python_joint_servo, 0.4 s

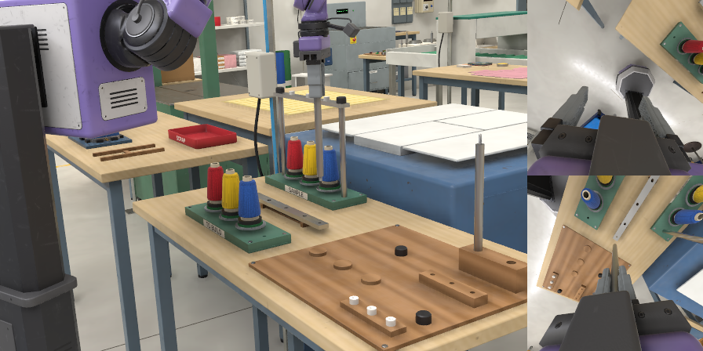R joints 148 16 9 98 -5 -64 -78, 522 -270 326, -1 -1 -100, 95 31 -1, 16. L joints 170 87 25 131 -34 -124 86, 361 330 364, 0 0 -100, 0 -100 0, 94. Torso joints 839. Base. Camera -784 -1088 534, 77 58 -25, 59 -81 -6
right.servo_j([2.591, 0.271, 0.149, 1.704, -0.090, -1.116, -1.360])
right.gripper.move(0.016)
left.servo_j([2.972, 1.513, 0.444, 2.292, -0.596, -2.157, 1.508])
left.gripper.move(0.094)
torso.move(0.839)
base.move(0.000, 0.000, 0.000)

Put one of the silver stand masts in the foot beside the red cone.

right.servo_j([2.413, 0.088, 0.382, 1.485, -0.043, -1.197, -1.383])
right.gripper.move(0.000)
left.servo_j([2.974, 1.518, 0.443, 2.294, -0.595, -2.162, 1.511])
